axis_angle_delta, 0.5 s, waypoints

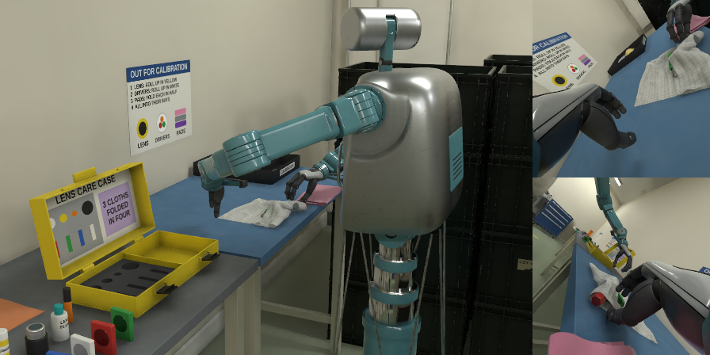R 385 -131 851, 22 57 -79, 28 74 61, 36, tips 15 21 124, 21 72 125, 4 73 125. L 511 174 887, 15 -21 -97, -57 78 -26, 40, tips 14 -20 124, 21 -74 125, 4 -75 125. Base. Camera -439 1684 1462, 44 -86 -26, -89 -46 1

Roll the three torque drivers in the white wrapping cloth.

right position: 0.5 1.9 0.0; rotation: 0.77 -0.13 0.63 0.8; gripper: 3.7; thumb: 0.0 0.0 0.0; index: 0.1 0.1 0.0; middle: 0.0 0.1 0.0
left position: 0.0 0.0 0.0; gripper: 4.0; thumb: 0.0 0.0 0.0; index: 0.0 0.0 0.0; middle: 0.0 0.0 0.0
base: 0.0 0.0 0.0
